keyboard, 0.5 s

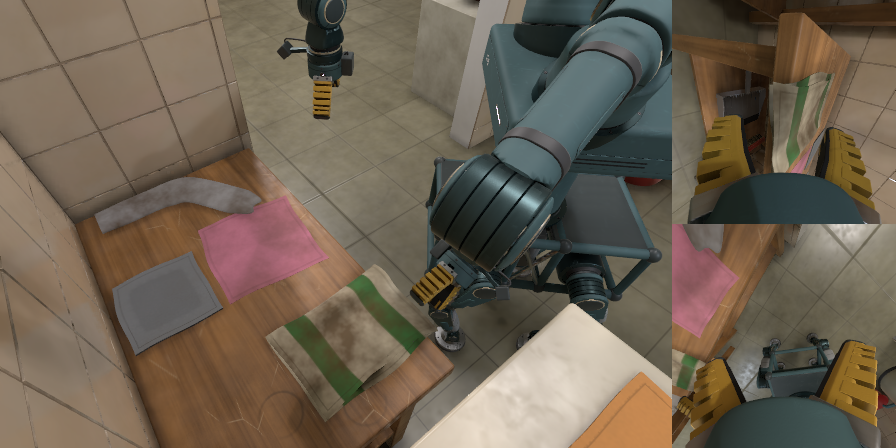R -33 474 758, 0 100 0, 16 0 99, 87. L 149 658 375, -67 57 -48, -46 -82 -32, 71. Camera 1231, -2 76 65, 100 3 0

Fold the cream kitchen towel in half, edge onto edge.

L> a21 f14 s12 x37
